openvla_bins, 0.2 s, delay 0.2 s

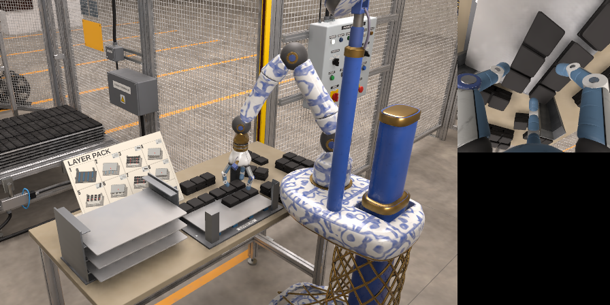R 41 121 1843, -3 90 43, -71 -32 62, 80, tips 0 -50 146, 41 24 146, -41 23 147. Base. Camera 1773, 1 -90 -43

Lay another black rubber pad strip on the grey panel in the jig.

135 101 147 130 121 125 140 128 128 128 128 128 128 128 128 128 128 128 128
